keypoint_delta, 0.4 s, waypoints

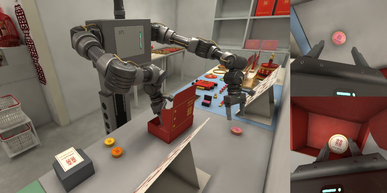R 91 497 740, 31 95 -6, -34 5 -94, 55. L 475 482 732, 11 96 -27, -93 0 -37, 84. Base. Camera 577, -2 43 90, 100 4 0

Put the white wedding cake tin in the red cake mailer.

R528547491493506484490499494 L504541491507502504493501498 B500500500
